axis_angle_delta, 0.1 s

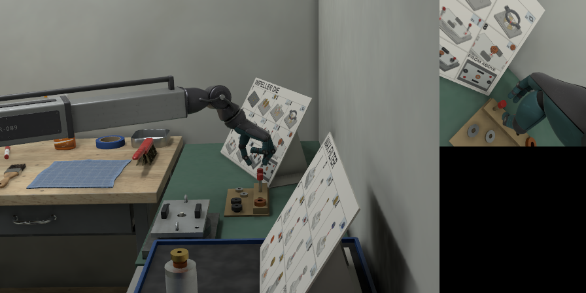R 904 -210 1006, 0 -1 -100, 89 -45 0, 31, tips 15 24 122, 23 71 123, 6 69 123, -9 32 78, -18 32 70. Base. Camera -135 -1651 1573, 51 81 -28, 84 -54 -4

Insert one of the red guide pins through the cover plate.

position: 1.1 0.5 -0.2; rotation: -0.44 -0.81 0.39 0.8; gripper: 2.9; thumb: 0.0 0.3 -0.1; index: 0.0 0.0 0.0; middle: 0.0 0.0 -0.1; ring: 0.0 -0.1 0.0; little: 0.0 0.0 0.1
base: 0.0 0.0 0.0
